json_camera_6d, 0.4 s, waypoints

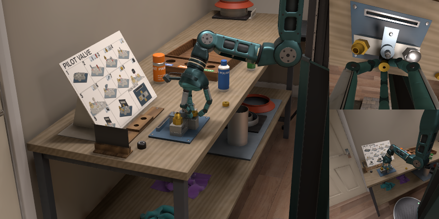R 101 9 1749, 4 91 40, 67 -33 67, 25, tips 0 -21 151, 18 10 152, -18 10 152. Base. Camera 1636, -3 -91 -40
{"arm": {"position": [0.101, 0.009, 1.749], "rotation": [-0.743, -0.242, 0.623, 0.668, -0.326, 0.669], "gripper": 0.025, "thumb": [0.000, -0.021, 0.151], "index": [0.018, 0.010, 0.152], "middle": [-0.018, 0.010, 0.152]}, "base": [0.000, 0.000, 0.000]}

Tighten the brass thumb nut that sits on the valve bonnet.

{"arm": {"position": [0.100, 0.009, 1.750], "rotation": [-0.688, -0.270, 0.674, 0.725, -0.304, 0.618], "gripper": 0.005, "thumb": [0.000, -0.013, 0.148], "index": [0.004, 0.003, 0.146], "middle": [-0.005, 0.003, 0.145]}, "base": [0.000, 0.000, 0.000]}
